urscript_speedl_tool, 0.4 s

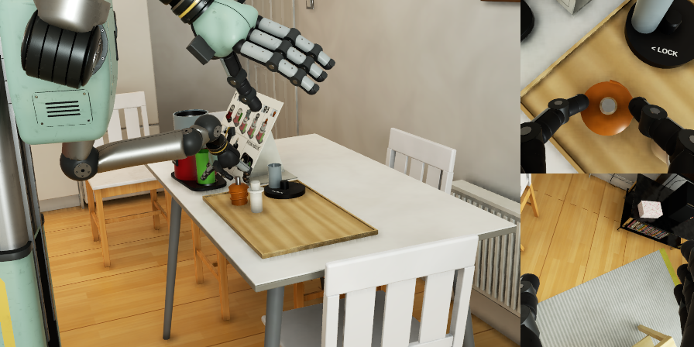R 21 152 877, 66 74 12, 56 -38 -74, 126, tips 0 -75 145, 23 74 147, 0 74 147, -23 74 147. L -99 589 1878, 28 79 55, 89 1 -46, 37, tips 0 30 145, 23 -103 129, 0 -25 147, -23 -103 128. Base. Camera 680, -1 30 96, 100 5 0

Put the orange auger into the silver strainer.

speedl(in_tool([0.000, 0.000, 0.000, 0.00, 0.00, 0.00]), a=5) # right
rq_move(0) # right
set_thumb([0.000, 0.000, 0.000]) # right
set_index([0.000, 0.000, 0.000]) # right
set_middle([0.000, 0.000, 0.000]) # right
set_ring([0.000, 0.000, 0.000]) # right
speedl(in_tool([-0.005, 0.004, 0.001, 0.00, 0.00, 0.00]), a=5) # left
rq_move(213) # left
set_thumb([0.000, -0.019, 0.000]) # left
set_index([0.000, 0.000, 0.000]) # left
set_middle([0.000, 0.024, 0.000]) # left
set_ring([0.000, 0.000, 0.002]) # left
set_base([0.000, 0.000, 0.000])
